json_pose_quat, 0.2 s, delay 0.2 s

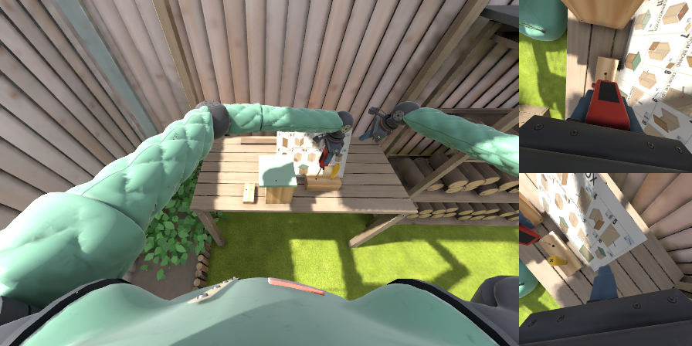R 803 -517 1064, 36 24 -90, 86 -45 22, 0. L 722 -334 1007, 0 0 -100, 100 -6 0, 43. Base. Head 0 52. Camera 142 -10 1642, 61 1 -79, 0 -100 -1
{"right": {"position": [0.803, -0.517, 1.064], "rotation": [0.006, -0.822, -0.523, -0.224], "gripper": 0.000}, "left": {"position": [0.722, -0.334, 1.007], "rotation": [0.000, 0.726, 0.687, -0.001], "gripper": 0.043}, "base": [0.000, 0.000, 0.000], "head": [0.000, 0.906]}

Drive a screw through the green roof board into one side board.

{"left": {"position": [0.704, -0.304, 1.062], "rotation": [0.001, 0.675, 0.732, 0.088], "gripper": 0.033}}
